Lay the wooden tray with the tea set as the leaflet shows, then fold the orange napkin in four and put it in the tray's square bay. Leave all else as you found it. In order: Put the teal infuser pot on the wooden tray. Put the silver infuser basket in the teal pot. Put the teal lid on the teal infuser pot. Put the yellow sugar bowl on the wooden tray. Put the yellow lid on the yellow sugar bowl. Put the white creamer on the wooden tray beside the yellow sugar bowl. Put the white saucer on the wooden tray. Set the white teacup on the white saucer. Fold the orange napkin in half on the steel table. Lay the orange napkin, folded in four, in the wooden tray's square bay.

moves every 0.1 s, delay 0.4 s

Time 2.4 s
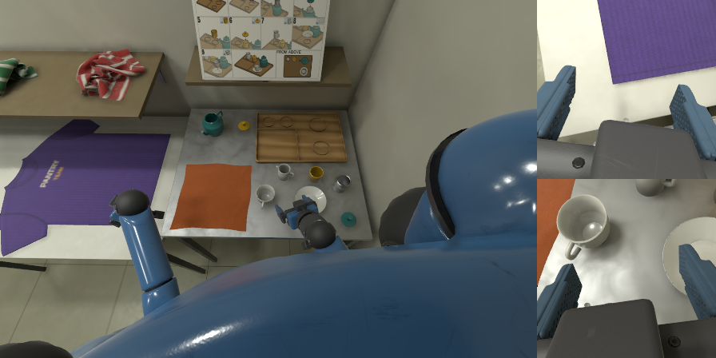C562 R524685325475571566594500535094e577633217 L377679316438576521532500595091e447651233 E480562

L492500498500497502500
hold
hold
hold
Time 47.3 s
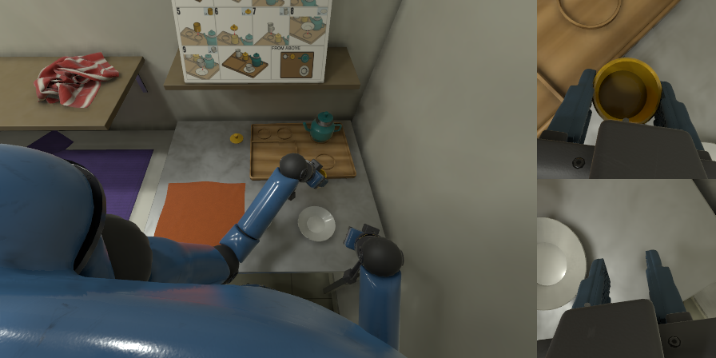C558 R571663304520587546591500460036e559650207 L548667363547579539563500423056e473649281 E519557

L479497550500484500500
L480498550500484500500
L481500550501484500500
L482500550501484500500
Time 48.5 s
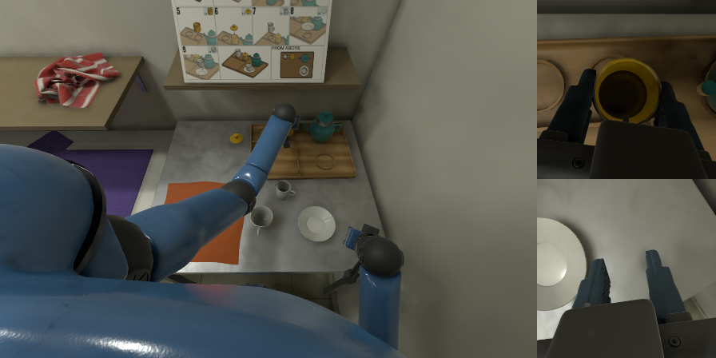C558 R571663304520587546591500460036e559650207 L524668427511579561598500482056e483629318 E519557

L501506499
hold
hold
hold
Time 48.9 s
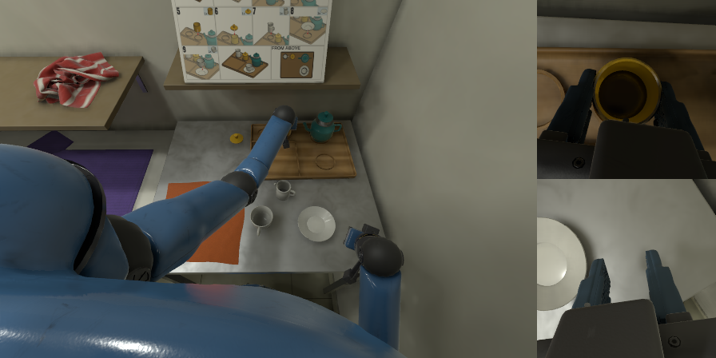C558 R571663304520587546591500460036e559650207 L523674431509579561599500486056e484624322 E519557

hold
hold
hold
hold
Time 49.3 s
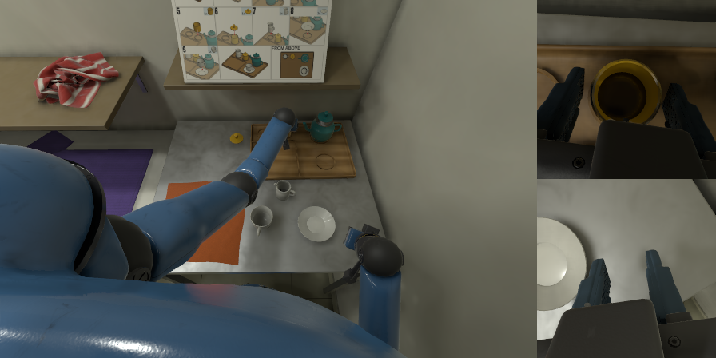C558 R571663304520587546591500460036e558650207 L523676431509578561599500486076e484624322 E519557

hold
L499491496
L498481492
L493476488
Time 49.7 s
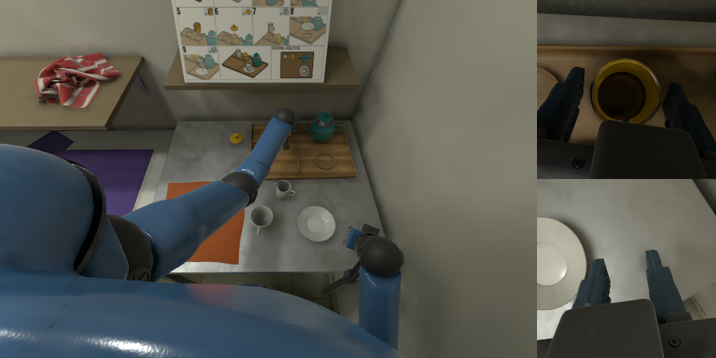C558 R571663304520587546591500460036e559650207 L523675431509578562599500486076e484624322 E519557

L486477487501501500497
L473487486502502500500
L462498487503503500500
L455505487504504499500
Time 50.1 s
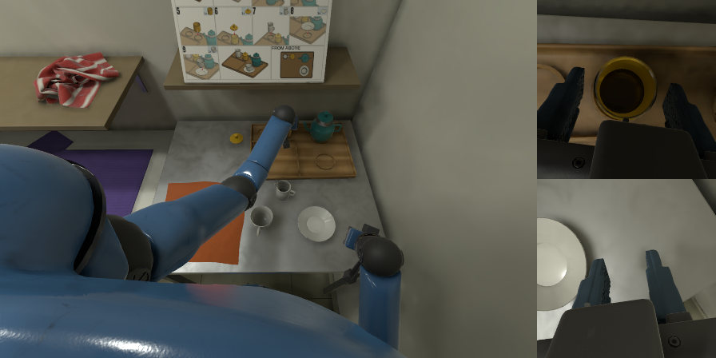C558 R571663304520587546591500460036e558650207 L522670428509578562599500485076e484626320 E519557

L453507487505504499497
L452507487505504499500
L453506487504504499500
L454506487504504499500
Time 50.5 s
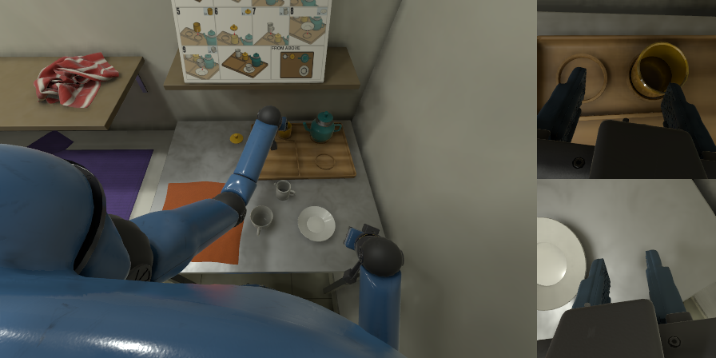C558 R571663304520587546591500460036e558650207 L509666423512576564598500482073e476635313 E519557

L454507487505504499496
L454507487504504499500
L456506488504503499500
L464504490504503499500
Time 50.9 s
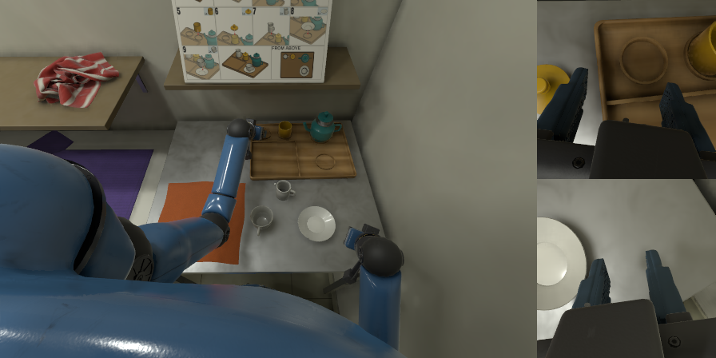C558 R571663304520587546591500460036e559650207 L488669417517571568597500476070e465643301 E519557

L474504493
L487502497501501500500
L497500499
hold
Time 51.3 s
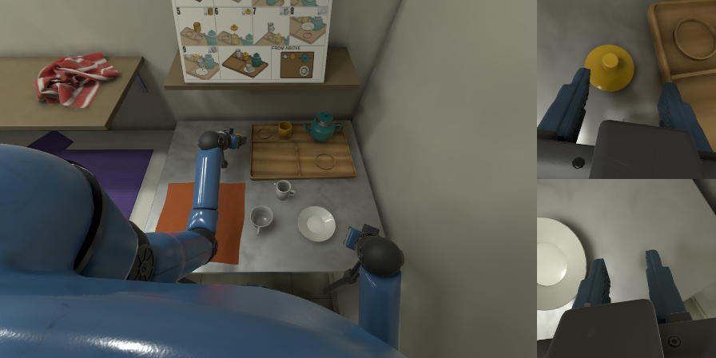C558 R571663304520587546591500460036e559650207 L469671411522566571595500470066e457648292 E519557

hold
L504501510500500500488
L508503521500500500479
L510506526
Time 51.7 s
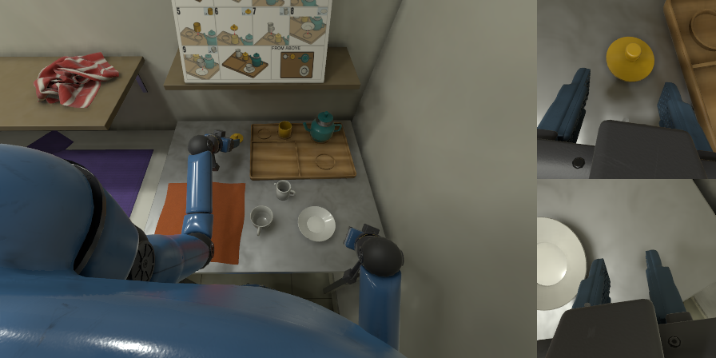C558 R571663304520587546591500460036e559650207 L464672410524565572595500468066e455649289 E519557

L510508526500500500478
L508509521
L505509514
L503506507
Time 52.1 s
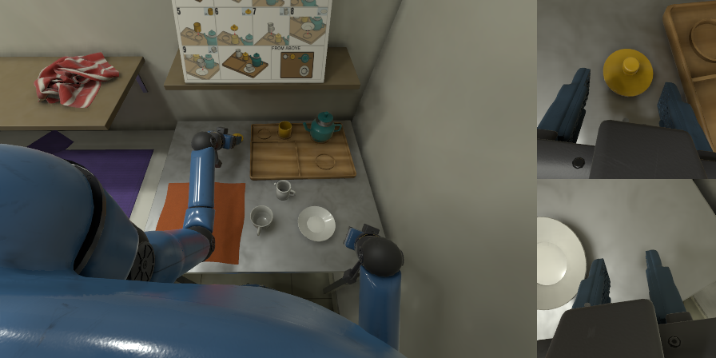C558 R571663304520587546591500460036e559650207 L466673416524565572595500468066e455647293 E519557

L501501502
hold
L500499499500500500462
hold
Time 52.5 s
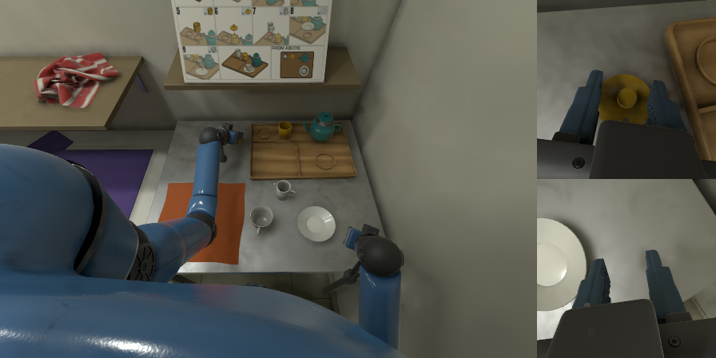C558 R571663304520587546591500460036e559650207 L469677424524565572595500468044e456644301 E519557

hold
hold
hold
hold
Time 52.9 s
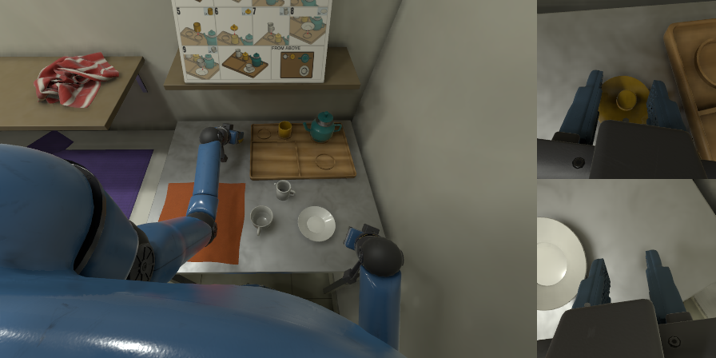C558 R571663304520587546591500460036e559650207 L469677424524565572595500468044e456643302 E519557

L500499500
L500492500
L499483500
L499479500
L500480500
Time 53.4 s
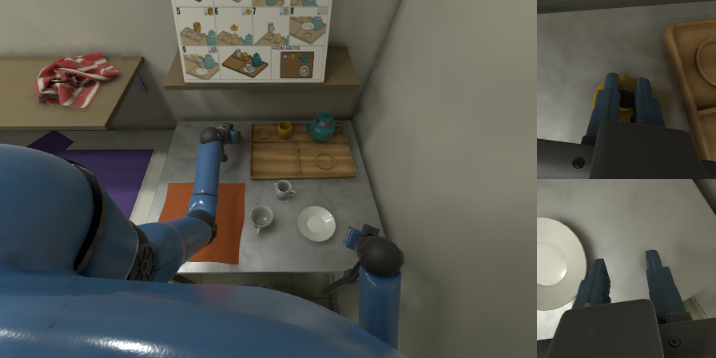C558 R571663304520587546591500460036e559650207 L469677424524565572595500468016e456644302 E519557

L500488500
hold
hold
L510496501500498500500
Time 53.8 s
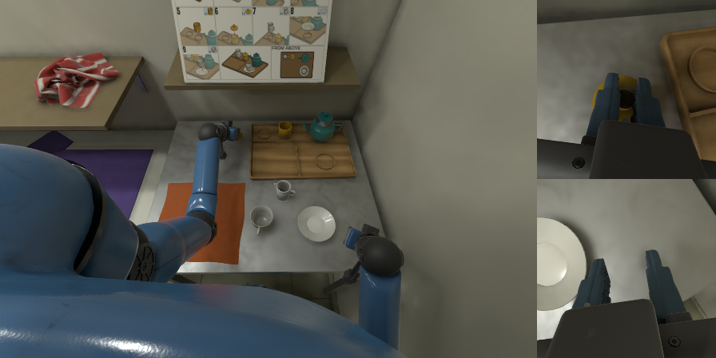C558 R571663304520587546591500460036e559650207 L469672424524565572595500468016e456643302 E519557

L522492501500497500500
L534489501500496500500
L543487502500496500500
L547485504
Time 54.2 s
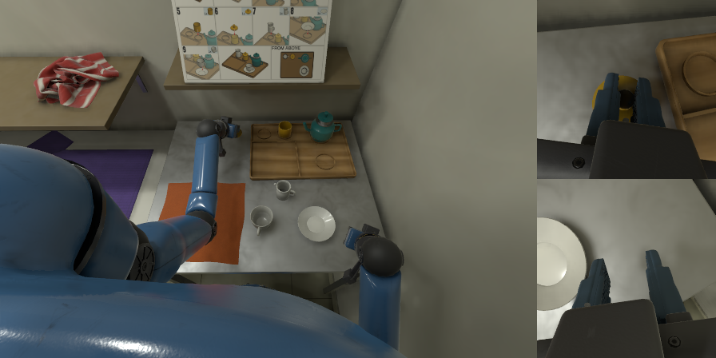C558 R571663304520587546591500460036e559650207 L469669424524565572595500468016e456643303 E519557

L548486505
L549488506500502500500
L549490506500505500500
L550491508500509500500
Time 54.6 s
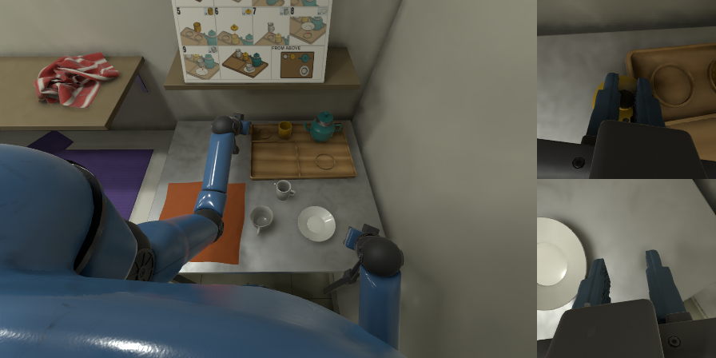C558 R571663304520587546591500460036e559650207 L483664425520565573596500474016e462642304 E519557

L549494510500513500500
L541501509500513500500
L531508507500511500500
L517512504500507499500
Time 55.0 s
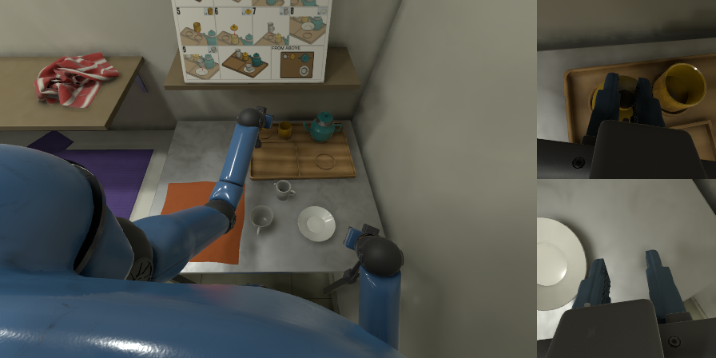C558 R571663304520587546591500460036e559650207 L504659427522565573596500471016e470638310 E519557

L505513501
L499512499
L498510499500500500520
L499505500
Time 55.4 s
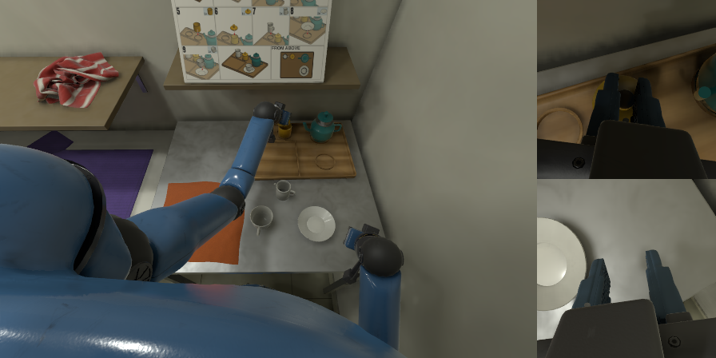C558 R571663304520587546591500460036e558650207 L522660431534565568589501455016e476632317 E519557

hold
hold
hold
hold
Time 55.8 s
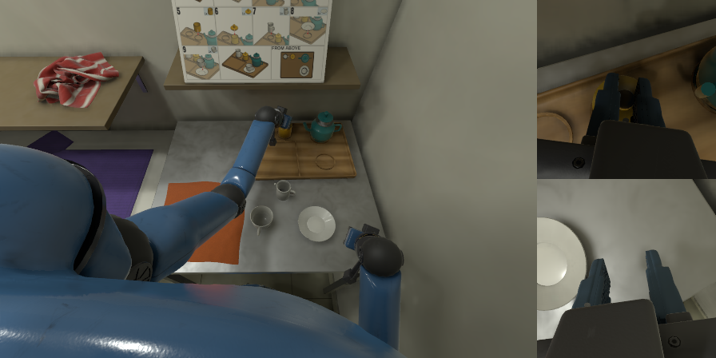C558 R571663304520587546591500460036e559650207 L524665432536565567588500452016e476632317 E519557

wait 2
L497490494
L494481487500501500500
L490482477500507500500
L487488466500513500500
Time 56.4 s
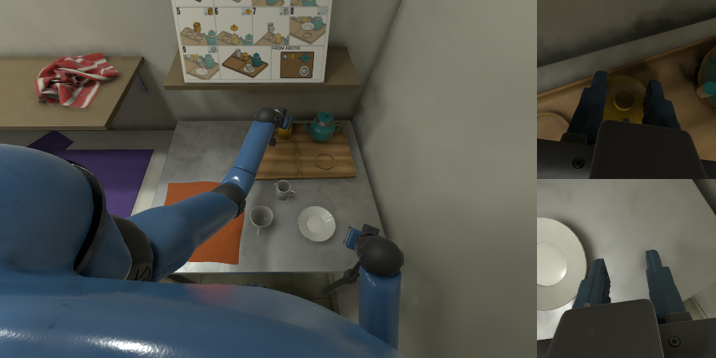C558 R571663304520587546591500460036e559650207 L524665432536565567588500452036e476632317 E519557

L486494461500516499500
L486498459500518499500
L487500458500519499500
L487502456501520499506
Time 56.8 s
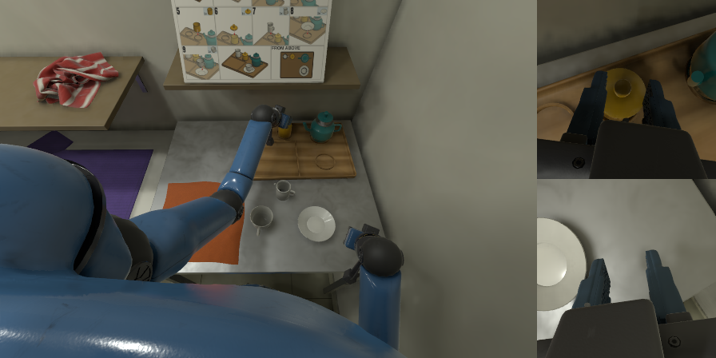C558 R571663304520587546591500460036e558650207 L521660426539565565586500449036e473635313 E519557

L487504454501520499500
L487505453500519499513
L487506452500519499500
L487508451500520499511
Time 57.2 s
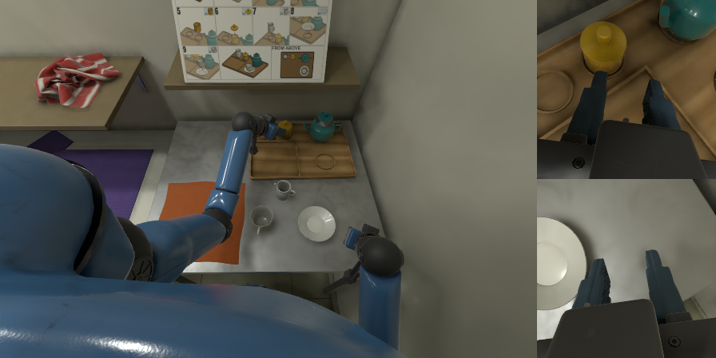C558 R571663304520587546591500460036e559650207 L515658408555565553570499429036e466643302 E519557

L488510450501520498500
L488511448501519498512
L488513446500519498500
L489514447500519498506
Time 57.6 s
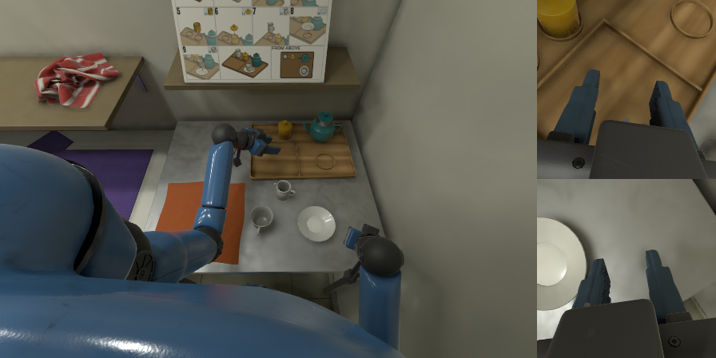C558 R571663304520587546591500460036e559650207 L509660388568563536547499412049e460648291 E519557

L491512457500515499500
L494509469500511499500
L497506483500506499500
L499502494
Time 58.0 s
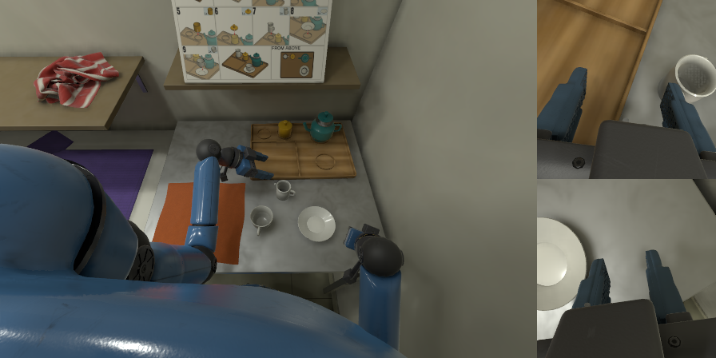C558 R571663304520587546591500460036e559650207 L504665365577561516520500402072e457651279 E519557

hold
hold
L508501501
L517503501500501500500
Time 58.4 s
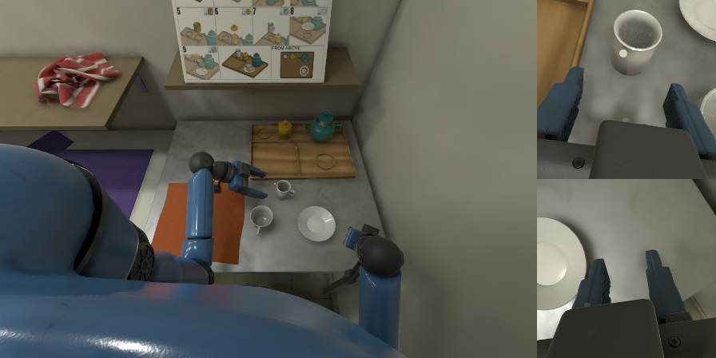C558 R571663304520587546591500460036e559650207 L501668351580560503504500400078e457652272 E519557

L524504500
L528505500
L526507500
L521508501
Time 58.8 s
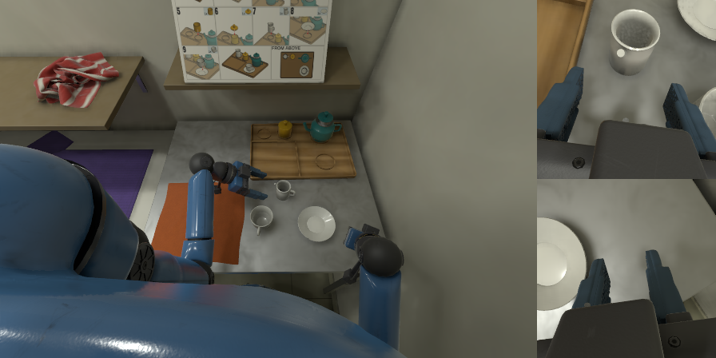C558 R571663304520587546591500460036e559650207 L502669351580560503504500400078e457652272 E519557

L516508501500500500500
L511507500
L506504500
hold
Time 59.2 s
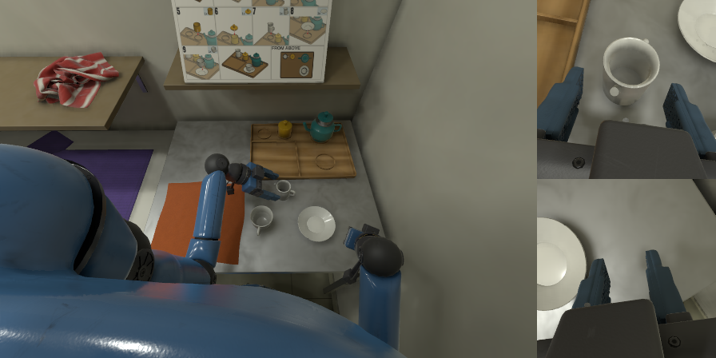C558 R571663304520587546591500460036e558650207 L513671351580560502503500400078e458652272 E519557

hold
L500499500500500500460
hold
hold
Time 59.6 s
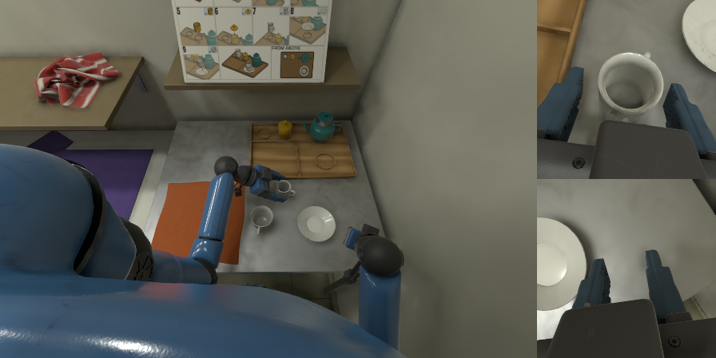C558 R571663304520587546591500460036e559650207 L518674351580560502503500400078e459652272 E519557

hold
hold
hold
L500499499
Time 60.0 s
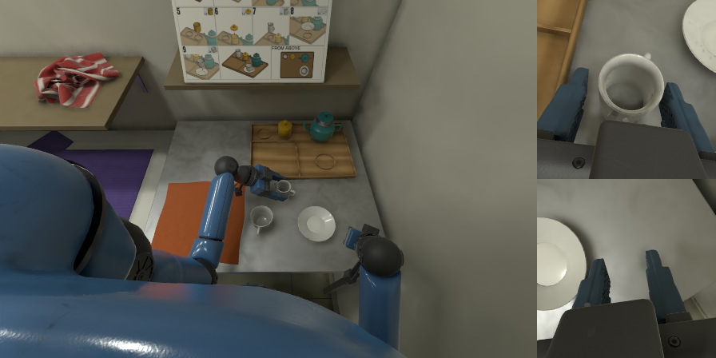C558 R571663304520587546591500460036e559650207 L519674352580560502503500400062e459652273 E519557

L500492500
L500483500
L500479500
L500481500
L500488500
